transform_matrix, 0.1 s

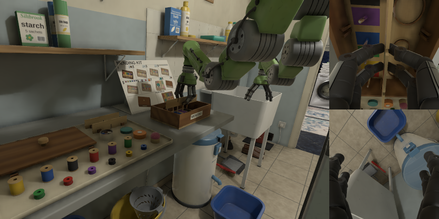R 292 -583 62, 0 0 -100, 68 73 0, 126, tips 18 -74 147, 18 74 147, -18 74 147, -18 -74 147. L 501 -62 82, 1 9 -100, -100 -2 -1, 0, tips 18 10 145, 18 -5 144, -18 -6 144, -18 9 145. Base. Camera -32 688 331, 63 -71 -31, -74 -67 5
right matrix: -0.729 0.685 0.000 0.292 0.685 0.729 0.003 -0.583 0.002 0.002 -1.000 0.062; gripper: 0.126; thumb: 0.018 -0.074 0.147; index: 0.018 0.074 0.147; middle: -0.018 0.074 0.147; ring: -0.018 -0.074 0.147
left matrix: 0.019 -1.000 0.006 0.501 -0.996 -0.018 0.089 -0.062 -0.089 -0.007 -0.996 0.082; gripper: 0.000; thumb: 0.018 0.010 0.145; index: 0.018 -0.005 0.144; middle: -0.018 -0.006 0.144; ring: -0.018 0.009 0.145
base: 0.000 0.000 0.000

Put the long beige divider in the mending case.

right matrix: -0.729 0.685 0.000 0.292 0.685 0.729 0.004 -0.584 0.003 0.002 -1.000 0.061
left matrix: 0.019 -1.000 0.000 0.501 -0.998 -0.019 0.063 -0.063 -0.063 -0.001 -0.998 0.078; thumb: 0.018 0.001 0.141; index: 0.018 0.006 0.139; middle: -0.018 0.007 0.138; ring: -0.018 -0.007 0.137
